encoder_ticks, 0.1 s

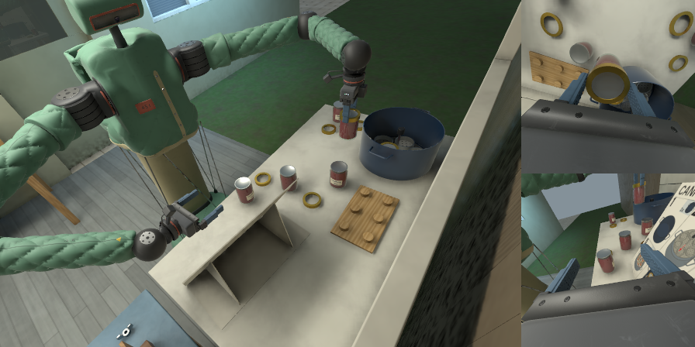R joints 85 61 -107 118 -4 40 -107, 602 -102 993, -17 97 -14, 98 17 0, 110. L joints 93 70 -88 106 93 -94 -127, 717 478 1058, 0 -1 -100, -29 96 -1, 71. Torso joints 657. Base. Camera 1180 -261 1621, -60 40 -70, 66 74 -14
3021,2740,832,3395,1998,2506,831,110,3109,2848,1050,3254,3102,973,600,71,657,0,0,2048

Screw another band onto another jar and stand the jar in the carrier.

3024,2740,833,3397,1998,2506,835,110,3123,2863,1036,3189,3095,972,610,61,652,0,0,2048
